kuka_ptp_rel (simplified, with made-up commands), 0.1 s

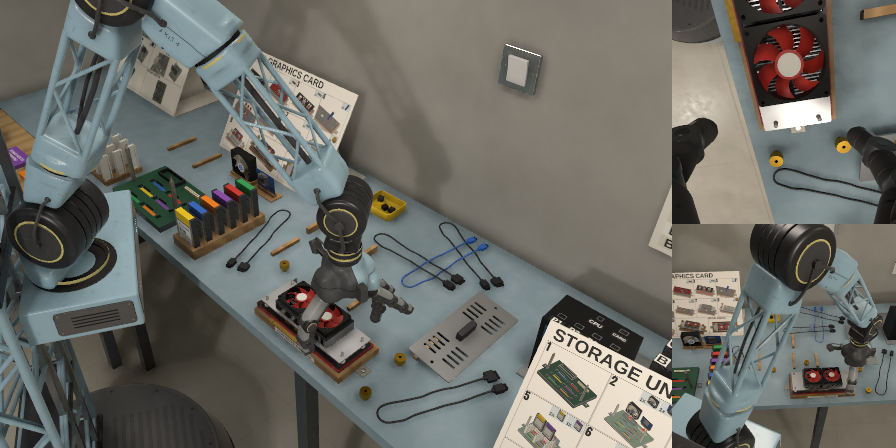R joints 28 21 1 123 0 36 -42, 528 -244 100, 0 0 -100, 97 26 0, 126, tips 0 -76 176, 30 125 157, 0 73 178, -30 125 157. Torso joints 434. Base. Camera 275 -1038 983, 23 76 -61, 96 -28 0

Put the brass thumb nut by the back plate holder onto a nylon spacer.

PTP_REL {A1 0.34, A2 1.84, A3 -1.12, A4 -1.55, A5 0.51, A6 -0.22, A7 1.92}
GRIP(111.0)
SET_thumb({thumb_x 0.0, thumb_y 1.9, thumb_z -0.2})
SET_middle({middle_x 0.0, middle_y -3.6, middle_z -0.3})
